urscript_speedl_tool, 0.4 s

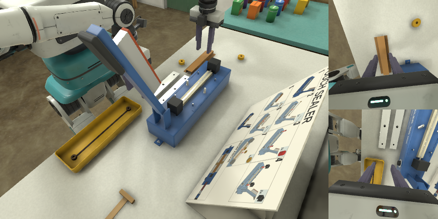R -123 476 513, 1 100 0, 79 -1 -61, 58. L 141 521 809, 0 100 0, 79 0 -61, 41. Camera 1385, -5 75 66, 100 6 0

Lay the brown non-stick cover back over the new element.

speedl(in_tool([-0.001, 0.000, 0.002, 0.00, 0.00, 0.00]), a=5) # right
rq_move(140) # right
speedl(in_tool([0.001, -0.001, 0.027, 0.00, 0.00, 0.00]), a=5) # left
rq_move(173) # left
